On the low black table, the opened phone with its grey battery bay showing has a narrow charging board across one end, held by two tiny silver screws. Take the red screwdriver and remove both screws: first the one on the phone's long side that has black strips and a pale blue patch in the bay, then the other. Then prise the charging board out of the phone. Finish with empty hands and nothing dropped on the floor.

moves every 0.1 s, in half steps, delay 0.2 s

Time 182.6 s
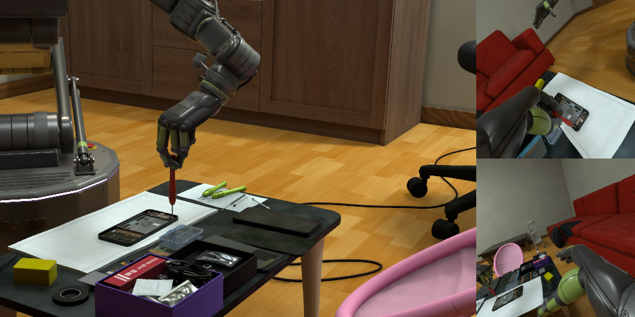C517 R359573547585550516531477408096t515488623i521606624m504606625r487607622l472604602e276565629 L472606582490599501578507562000t513459624i525443626m506449624r489457556l478458551e477548662

L500500504500446500500
L500500504500446500500
L498500503500448500500
L498500503500448500500t503491497
L498500503500446500500
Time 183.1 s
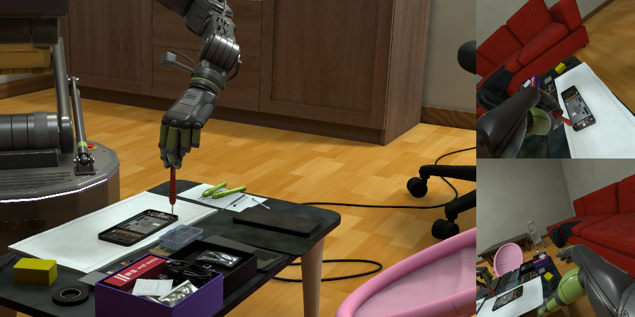C517 R359574547585550516531477408096t515488623i521606624m504606625r487607622l472604602e276565629 L473606583490599496539507592000t513459624i525443626m506449624r489457556l478458551e484550679

L496500502499446502500
L496500502499446502500
L496500502500446500500
L496500500501446498500
L497500501501446498500
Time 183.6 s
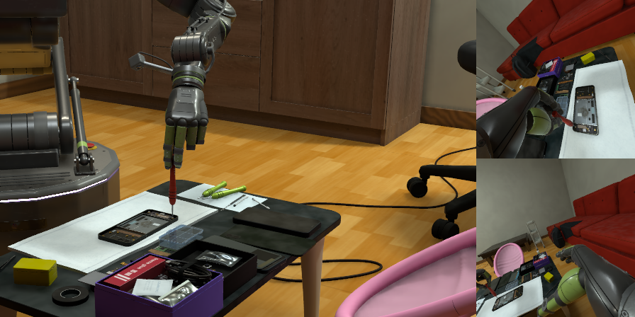C517 R359574547585550516531477408096t515488623i521606624m504606625r487607622l472604602e276565629 L472606584493599491490508599000t513459624i525443626m506449624r489457556l478458551e486551686

L497500501500446500500
L497498501500446500500
L497500501501446498500e470528472
L497500498501446498500
L497498498500446500500
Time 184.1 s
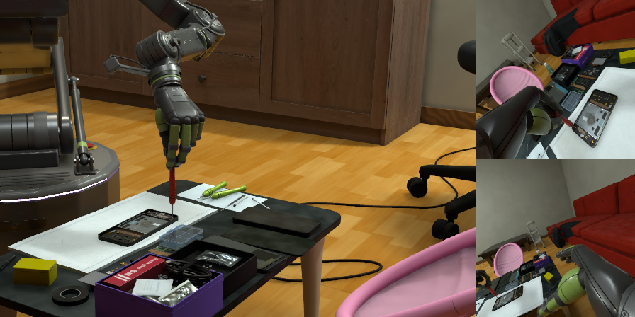C517 R359574547585550516531477408096t515488623i521606624m504606625r487607622l472604602e276565629 L471606584498599489443508582000t513459624i525443626m506449624r489457556l478458551e479560684

L496498500500446500500
L496498500503446499500
L497498498503446499500
L497498498501446498500
L497498498501448498500
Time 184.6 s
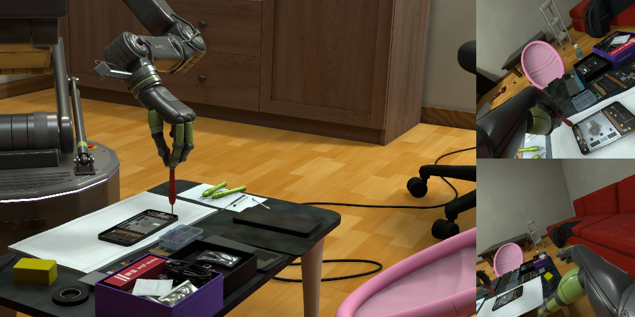C517 R359574547585550516531477408096t515488623i521606624m504606625r487607622l472604602e276565629 L470606583503599489410508543000t513459624i525443626m506449624r489457556l478458551e469567674

L497498498500448500500e458498450
L498498499500448500500
L498498499500446500500
L498498499500448500500
L498498499500448500500
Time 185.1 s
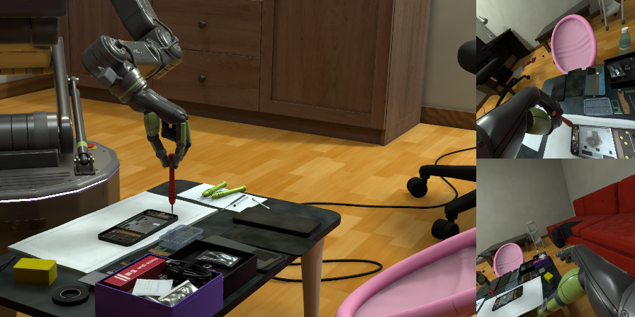C517 R359574547585550516531477408096t515488623i521606624m504606625r487607622l472604602e276564629 L470606583508599492401508493000t513459624i525443626m506449624r489457556l478458551e457568661

L498498499502448501500
L499498497500448500500
L501498498501450498500
L501498498501460498500
L500498500500472500500
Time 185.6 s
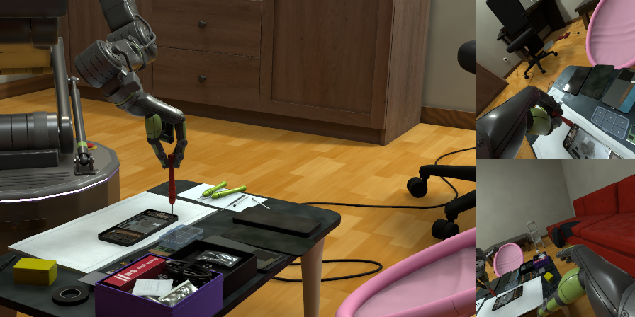C517 R359574547585550516531477408096t515488623i521606624m504606625r487607622l472604602e276565629 L470606582511599497416507446000t513459624i525443626m506449624r489457556l478458551e445563647

L500498500500486500500
hold
hold
hold
hold
